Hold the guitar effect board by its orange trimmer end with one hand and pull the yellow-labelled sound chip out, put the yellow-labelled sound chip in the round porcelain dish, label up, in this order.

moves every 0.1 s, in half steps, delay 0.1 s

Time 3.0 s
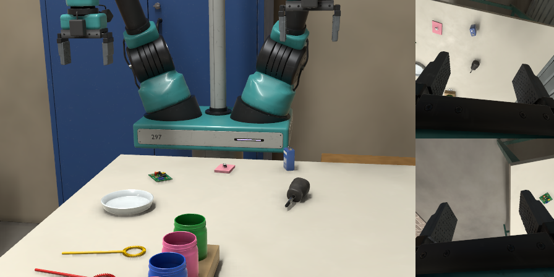C515 R428543582500600500598500481094 L550528546500600500598500481094

hold
R510506502502504494500 L493502495500508500500
R526518505504508484500 L483506487500518500500
R550534508506518468500 L467512475500536500500
R579546510510530450500 L447516463500556500500
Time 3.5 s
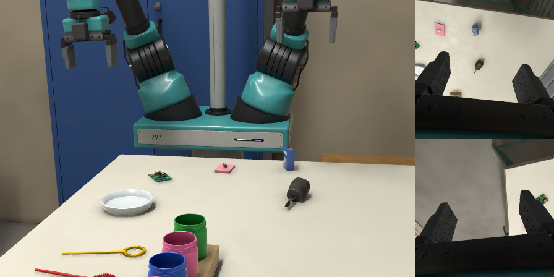C515 R432545583509600501597492477094 L548529545500600500596500472094

R597546502512540440500 L435520457500570500500
R608536491511548436500 L428526454500576500500
R608526480509554435460 L425528455500578500460
R599516469510558438460 L424530459500578500460
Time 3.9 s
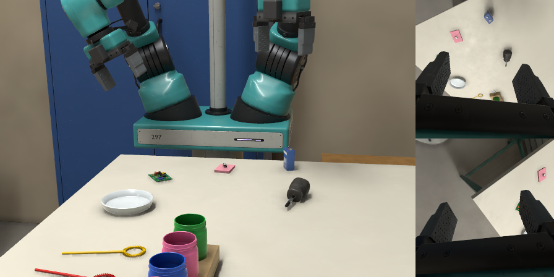C515 R453554582550587499574457448094 L534534535500600500569500427093

R588508458512560440460 L425532461499578502464
R575504447512562445468 L424534463499576502500
R561500439513564449500 L423536467498574499500
R547502430516566452500 L421540471498576499500
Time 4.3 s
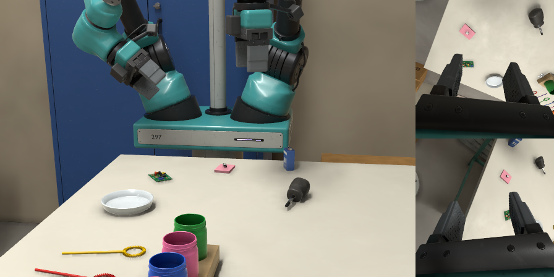C515 R471556573576561476521442421062 L517541527500600501518501402057

R531504424519568456500 L420542474500576500500
R519510420520568458500 L420548474500576500500
R505518417523570462500 L418554478500576500500
R492526418527568463500 L422556481499576502500
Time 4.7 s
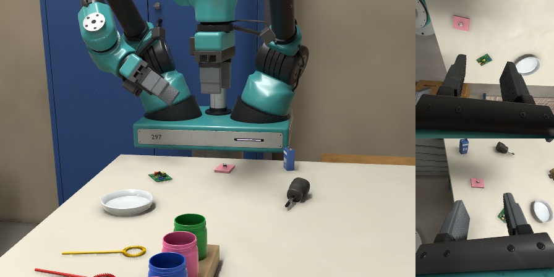C515 R478558556572543445463456418052 L499550522500600500462501408052

R479542420528570464500 L421564483499576502500
R467560422532570467500 L421572488498572499500
R464572435529560473500 L435576491498562499500
R467574456523544479500 L453570495500546500500
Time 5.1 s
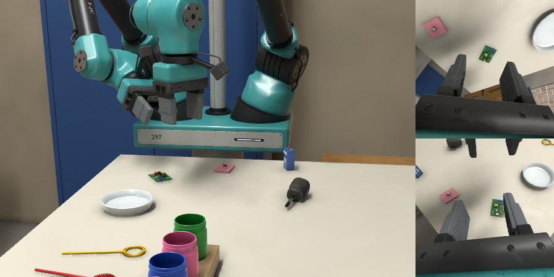C515 R473568539549543424420487442052 L483565519501600500419500441052

R476568474516530487500 L470560500500530500500
R485550488508516495500 L485544501499514502500
R494530498 L496526500
R498512499500502500500
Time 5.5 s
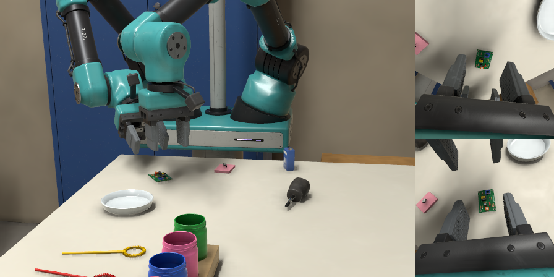C515 R469581535538547420410500457052 L477577518500600500409500458052

L499502502500500500500
R500500500
L500500500
R501504496500500500494 L500502500500500500466
R506512489499500497500 L499504504
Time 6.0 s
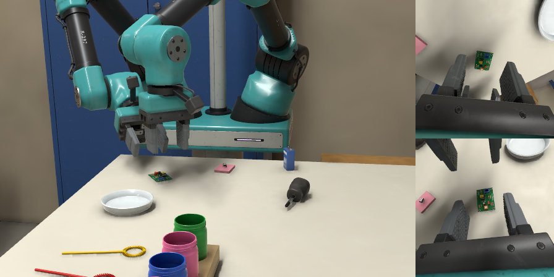C515 R469582535537547420409500458052 L477577519500600500409500458052

R512522485497500497500 L497510509
R515528482494500498500 L495516513
R513530481 L494522515
R507526486496500499500 L493524514500498500500
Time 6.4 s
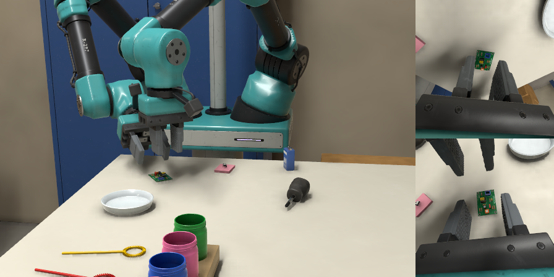C515 R471586532538545419409500458046 L476579520500600500409500458025

R505522493 L493526514
R503514499498500499500 L496524511
R502506501 L498518506
R500504500 L499512502
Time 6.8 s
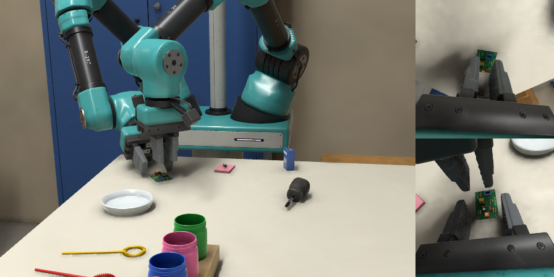C515 R472590530538543418409500458046 L475585523500600500410500457018

L500508500
hold
hold
R500500500498498499460
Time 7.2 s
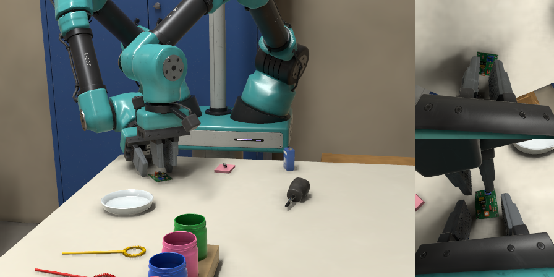C515 R472591530538543418409500458046 L475587524500600500410500457018

R500500500498498499460
R500500500500500500460
R501500498500502500464
hold
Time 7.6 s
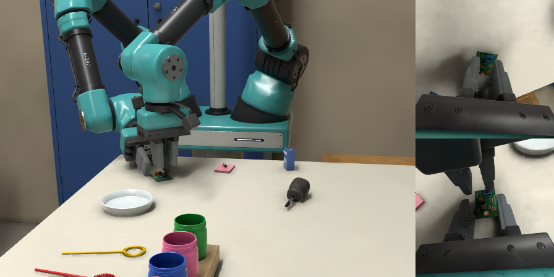C515 R472591530539542418410500457035 L475587524500600500410500457018

R500500500
hold
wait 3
L500510500
L502520501
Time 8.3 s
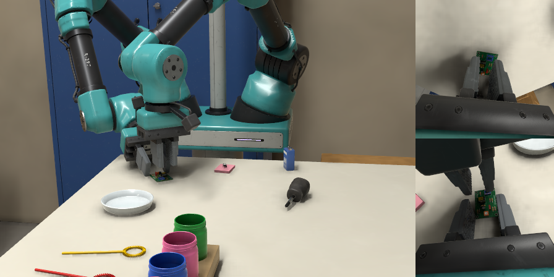C515 R472591530539542418409500458034 L475587523500600500410500457018

L502526501
L500524500
L499518502
L500512500
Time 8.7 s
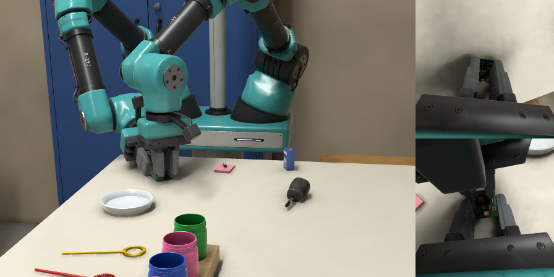C515 R472591530539542418409500458034 L475592524500600500410500457018

hold
L500502500
hold
hold
L500500500500500500482
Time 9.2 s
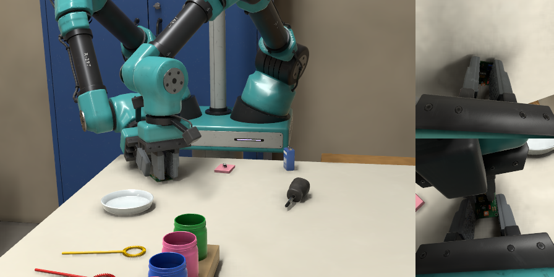C515 R472591530539542418409500458034 L475593524500600500410500457018

hold
hold
hold
hold
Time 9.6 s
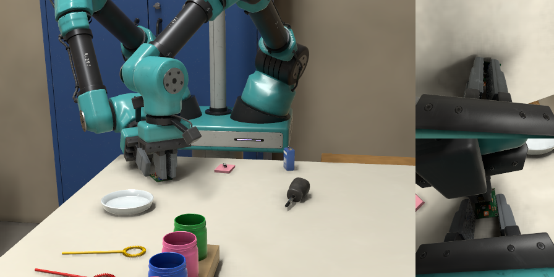C515 R472591530538542418409500458034 L475593524500600500410500457009

L500496500
L500494500
L500490500
L500486500
L500482500
